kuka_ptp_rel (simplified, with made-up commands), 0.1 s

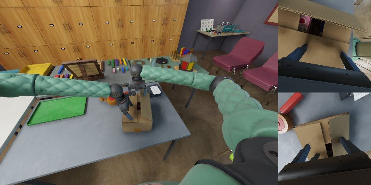R joints 64 47 -73 113 73 -95 -102, 700 -195 187, -1 -2 -100, -27 -96 2, 100. L joints 90 25 -112 115 87 -49 -18, 588 -111 152, -10 -36 -93, -96 27 0, 110. Torso joints 747. Base. Camera 142 -28 751, 69 -22 -68, -31 -95 0

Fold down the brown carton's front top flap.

R: PTP_REL {A1 -0.57, A2 -0.12, A3 -0.30, A4 -0.34, A5 -0.65, A6 0.60, A7 -0.15}
R: GRIP(99.9)
L: GRIP(109.7)
